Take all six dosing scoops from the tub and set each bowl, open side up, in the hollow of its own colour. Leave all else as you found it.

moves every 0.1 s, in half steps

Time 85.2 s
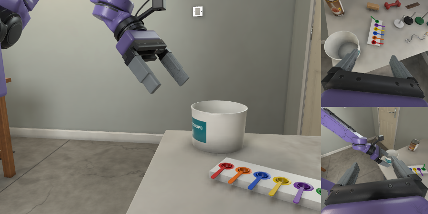C514 R468483380547538580587498451094e406469261 L505527403557571457440500420094e432441482

L498498502
hold
hold
hold
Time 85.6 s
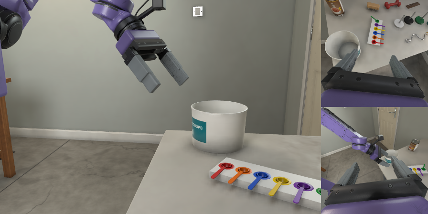C514 R468483380547538580587498451094e406469261 L505527403556571457440500420094e431441481

hold
hold
hold
hold
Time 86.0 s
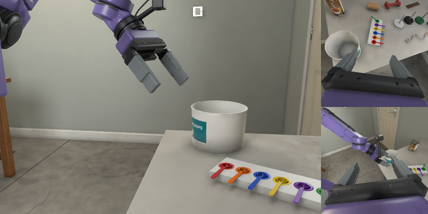C514 R468483380547538580587498451094e406469261 L505527403556571457440500420094e431441481

done
